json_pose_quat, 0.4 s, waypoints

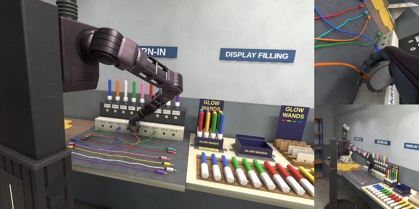R 461 -16 39, 23 6 -97, -25 97 0, 18, tips 13 24 104, 20 54 105, 8 55 105, -9 35 49, -19 33 45. Base. Camera -379 -569 421, 88 43 -20, 45 -89 5
{"arm": {"position": [0.461, -0.016, 0.039], "rotation": [0.119, -0.124, 0.985, 0.014], "gripper": 0.018, "thumb": [0.013, 0.024, 0.104], "index": [0.020, 0.054, 0.105], "middle": [0.008, 0.055, 0.105], "ring": [-0.009, 0.035, 0.049], "little": [-0.019, 0.033, 0.045]}, "base": [0.000, 0.000, 0.000]}

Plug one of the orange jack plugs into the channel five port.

{"arm": {"gripper": 0.009, "thumb": [0.013, 0.025, 0.104], "index": [0.020, 0.048, 0.105], "middle": [0.006, 0.048, 0.105], "ring": [-0.009, 0.033, 0.055], "little": [-0.018, 0.033, 0.050]}}
